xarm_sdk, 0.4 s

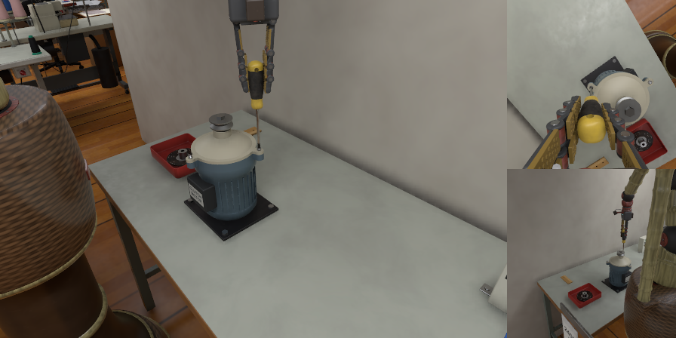R 581 -148 365, -1 0 -100, -94 34 1, 31. Base. Camera 278 -806 623, 33 76 -55, 90 -43 -5
arm.set_servo_cartesian([581.0, -148.1, 364.6, 179.7, -0.1, -109.8])
arm.set_gripper_position(197)
base.move(0.0, 0.0, 0.0)

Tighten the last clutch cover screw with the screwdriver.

arm.set_servo_cartesian([582.8, -148.2, 361.8, 179.9, -0.1, -165.0])
arm.set_gripper_position(0)
base.move(0.1, 0.0, 0.0)
